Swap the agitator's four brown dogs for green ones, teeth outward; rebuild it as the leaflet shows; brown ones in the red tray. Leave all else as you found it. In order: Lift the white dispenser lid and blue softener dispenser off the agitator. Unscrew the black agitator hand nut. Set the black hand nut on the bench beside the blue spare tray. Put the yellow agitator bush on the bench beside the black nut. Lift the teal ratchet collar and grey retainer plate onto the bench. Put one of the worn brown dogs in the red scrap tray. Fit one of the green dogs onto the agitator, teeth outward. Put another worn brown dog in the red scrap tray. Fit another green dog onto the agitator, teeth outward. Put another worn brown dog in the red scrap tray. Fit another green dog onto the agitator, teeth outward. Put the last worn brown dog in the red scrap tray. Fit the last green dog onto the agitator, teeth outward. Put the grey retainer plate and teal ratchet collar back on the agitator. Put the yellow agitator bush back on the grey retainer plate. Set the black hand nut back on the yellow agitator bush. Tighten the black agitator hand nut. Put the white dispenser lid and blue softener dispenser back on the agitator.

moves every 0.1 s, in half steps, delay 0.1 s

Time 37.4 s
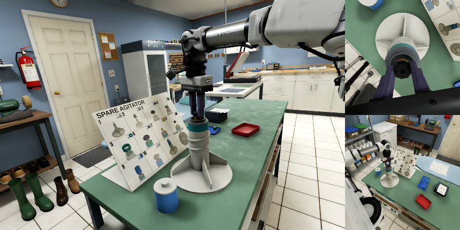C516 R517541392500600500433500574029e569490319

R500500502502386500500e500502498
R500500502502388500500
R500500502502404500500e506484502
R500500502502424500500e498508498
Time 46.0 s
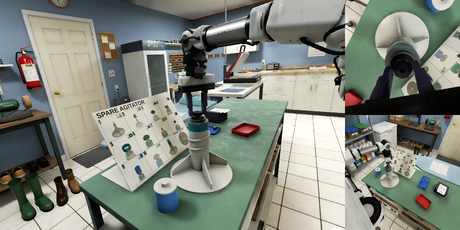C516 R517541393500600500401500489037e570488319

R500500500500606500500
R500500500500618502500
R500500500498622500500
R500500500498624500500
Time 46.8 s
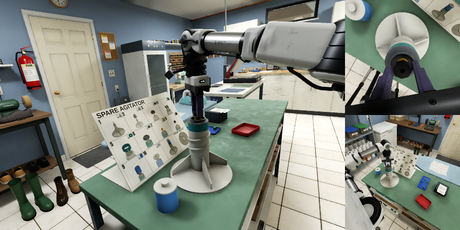C516 R517541393500600500491500600037e566500318

R500500500500626500500e502494500
R500500500500624500500
R500500500498624500500e498506500
R500500500498624500500e500498500
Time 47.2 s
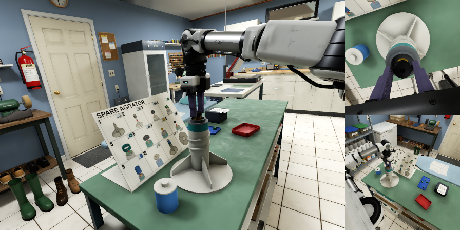C516 R517541393500600500579500561037e566500318

R498500500500624500500
R500500500500624500500e502496500
R500500500498624500500e502492502
R500500500498624500500
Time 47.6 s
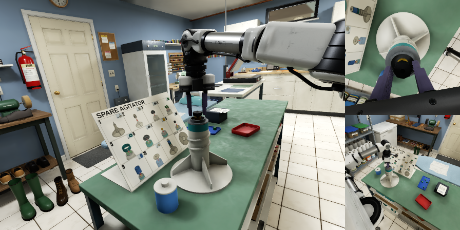C516 R517541393500600500597500476037e566499318

R500500500500624500500e500500500
R500502500500624500500e502496500
R500498500498624500500
R500500500498624500500e500498500
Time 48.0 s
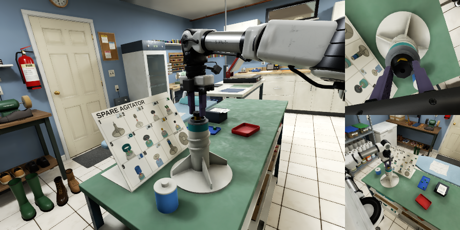C516 R517541393500600500552500415037e566499318

R500500500498624500500
R500500498498616500500e498506500
R500500500500598500500
R500500500500568500488
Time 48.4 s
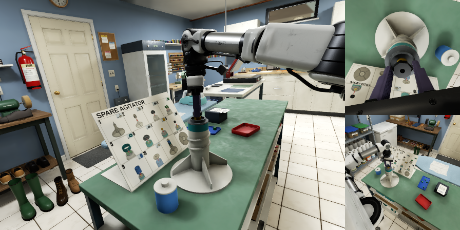C516 R517541393500600500463500407037e565501318

R500500500500534500500
hold
hold
hold
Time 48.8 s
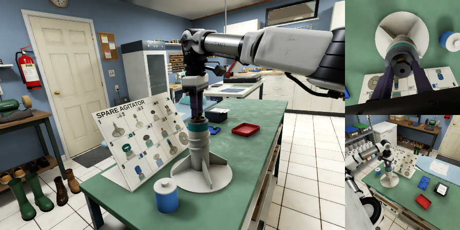C516 R517541393500600500450500414029e565502318

hold
R500500500500484500500
R500500500500458500495
R500500500500428500500
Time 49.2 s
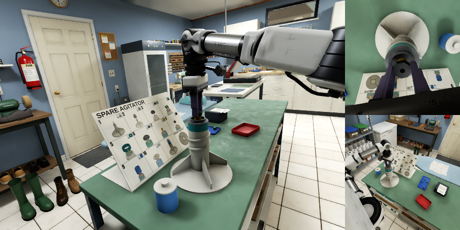C516 R517541393500600500462500408029e565502318

R500500500500404500500
R500500500500390500500
R500500500502384500500
R500500500502384500500
